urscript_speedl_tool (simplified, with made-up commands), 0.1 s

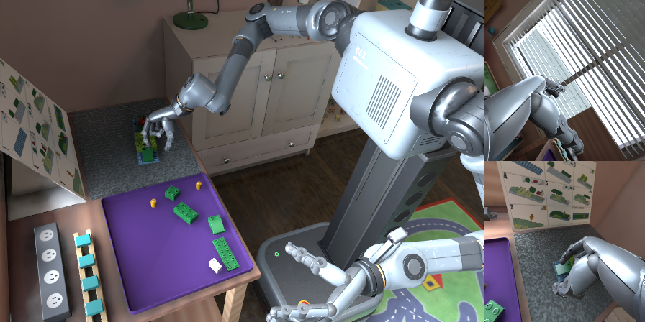R -170 764 831, -6 95 -31, -92 7 39, 25, tips 17 17 124, 26 73 125, 6 44 75, -13 40 66. L 129 553 296, -96 -2 27, 27 -8 96, 96, tips 17 13 122, 29 -106 123, 6 -107 125, -18 -107 121. Base. Camera 849, 7 70 71, 99 -10 0

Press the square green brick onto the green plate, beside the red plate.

right: speedl(in_tool([0.120, -0.175, 0.071, -0.09, 0.31, 0.39]), a=5)
right: rq_move(186)
right: set_thumb([0.000, 0.000, 0.000])
right: set_index([0.000, 0.000, 0.000])
right: set_middle([0.000, 0.000, 0.000])
right: set_ring([0.000, 0.000, 0.000])
left: speedl(in_tool([0.000, 0.000, 0.000, 0.00, 0.00, 0.00]), a=5)
left: rq_move(0)
left: set_thumb([0.000, 0.000, 0.000])
left: set_index([0.000, 0.000, 0.000])
left: set_middle([0.000, 0.000, 0.000])
left: set_ring([0.000, 0.000, 0.000])
set_base([0.000, 0.000, 0.00])
